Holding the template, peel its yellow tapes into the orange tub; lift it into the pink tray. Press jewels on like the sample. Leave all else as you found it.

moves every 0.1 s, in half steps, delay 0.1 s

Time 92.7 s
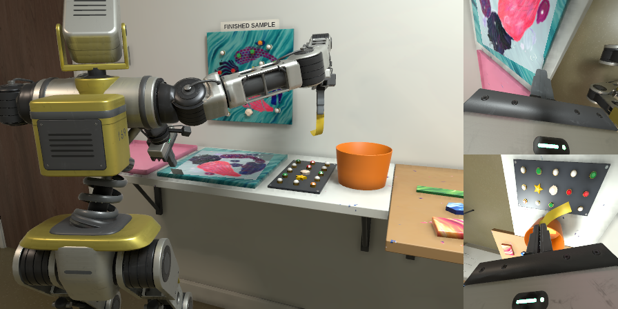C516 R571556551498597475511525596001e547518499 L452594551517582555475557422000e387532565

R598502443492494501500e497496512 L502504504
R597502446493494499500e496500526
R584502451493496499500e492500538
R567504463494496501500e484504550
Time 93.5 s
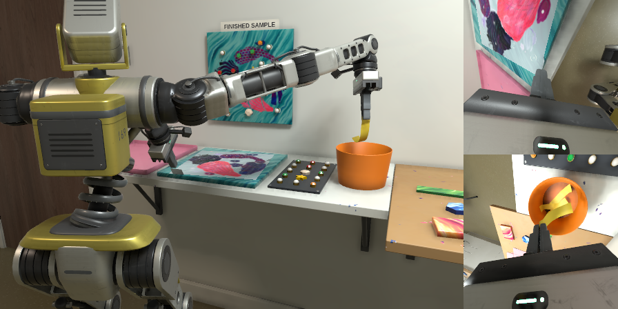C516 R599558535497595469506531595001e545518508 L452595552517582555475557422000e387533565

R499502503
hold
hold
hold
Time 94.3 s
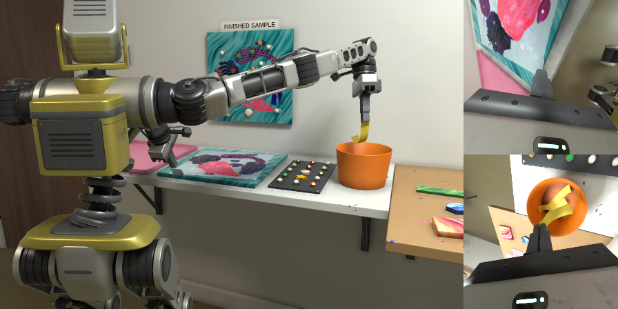C516 R598562536498595469506531595001e545519507 L452595552517582555475557422000e387533565

R496590510
R495590519
R495580528
R496566532
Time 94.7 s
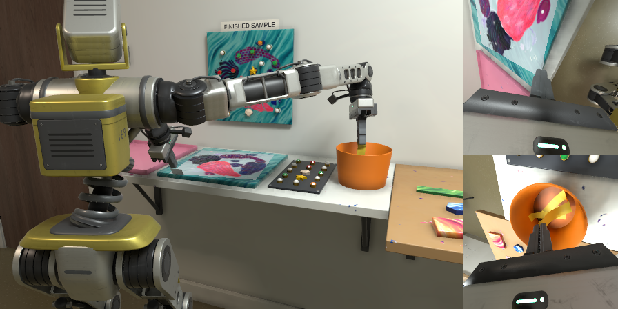C516 R598580539498595468506532595001e547526506 L452595552517582555475557422000e387533565

R497552529
R497540508
R496534484
R495532463
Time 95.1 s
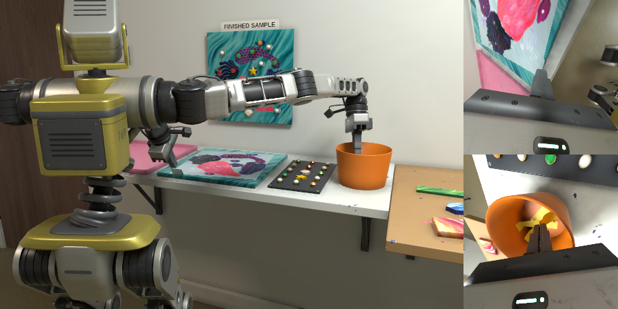C516 R597590542498595468506532595001e545531512 L452595552517582555475557422000e387533565

R494532455
R495538458
R496542469
R497546477
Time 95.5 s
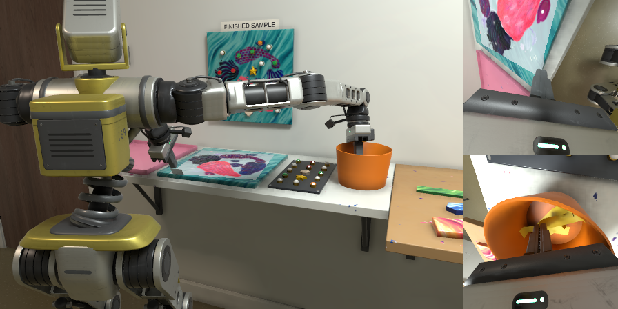C516 R596597534498595469506531595001e549532500 L452595552517582555475557422000e387533565

R499544487
R499532494
R499520498
R500510500
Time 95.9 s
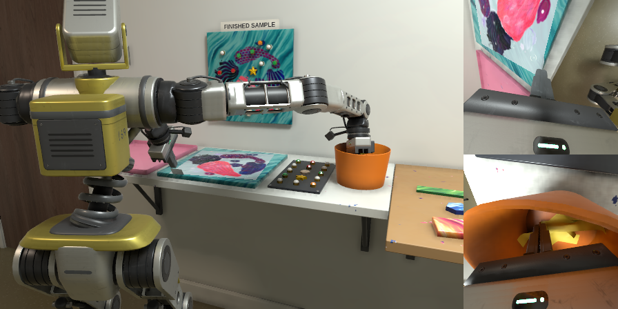C516 R595606531498595468506532595001e549535498 L452595552517582555475557422000e387533565

R501506502
hold
hold
R500506500500500500523 L502500499500500500520
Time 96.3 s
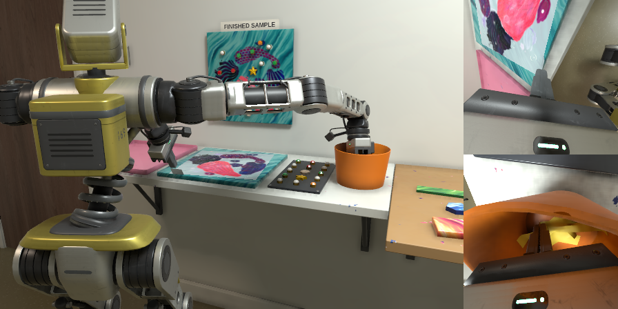C516 R595606531498595468506532595001e549535498 L452595552517582555475557422000e387533565

hold
hold
hold
hold
R499512494
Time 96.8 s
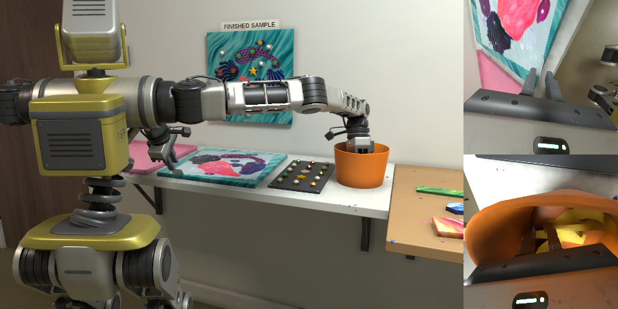C516 R595605531498595468507532595023e549534498 L452595551518582555475558422020e387533565

R501506487
R500482485
R501450491501500502500
R506416504506500499500
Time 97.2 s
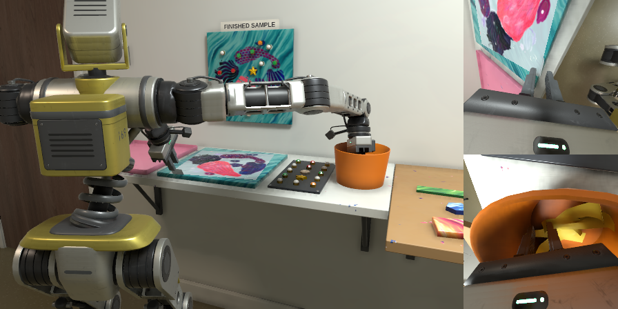C516 R595603529498595469506531595024e550534495 L452595552517582555475557422020e387533565

R510396513511500500500
R517392519515500500500
R520396522519500498500
R519412520519500498500
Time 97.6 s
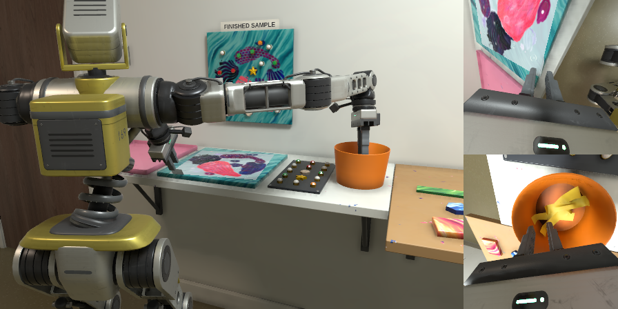C516 R598581532498598478506522597024e550531492 L452595552517582555475557422020e387533565

R513434516514500498500
R508464509
hold
hold
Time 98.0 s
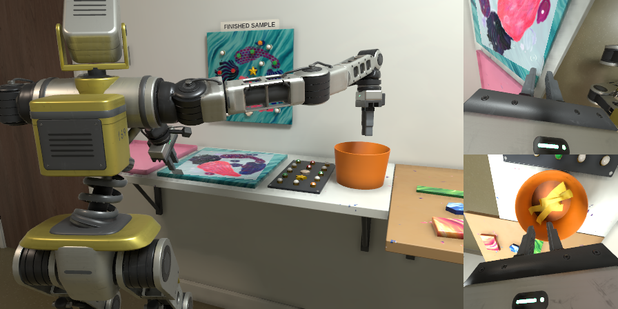C516 R600570535499599486506514599024e549528494 L452595552517582555475557422020e387533565

hold
L503510507
L504518516
L506524519
L506526519
